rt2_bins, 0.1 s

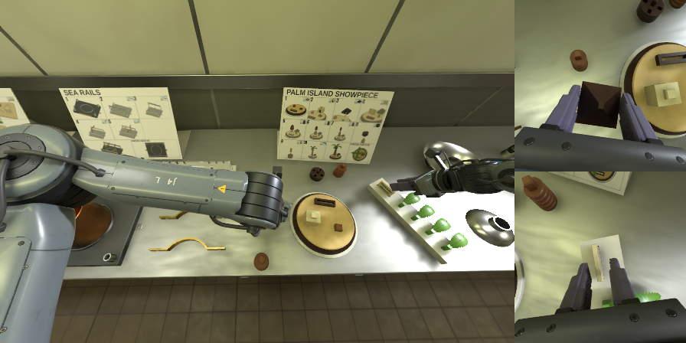R 532 -524 88, 41 19 -89, 42 -91 0, 28. L 456 -68 122, 45 -23 -86, -46 -89 0, 55. Base. Camera 231 -1 634, 56 -1 -83, -2 -100 0

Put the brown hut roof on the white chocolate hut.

0 128 128 128 128 128 128 179 124 110 129 128 128 137 119 128 128 128
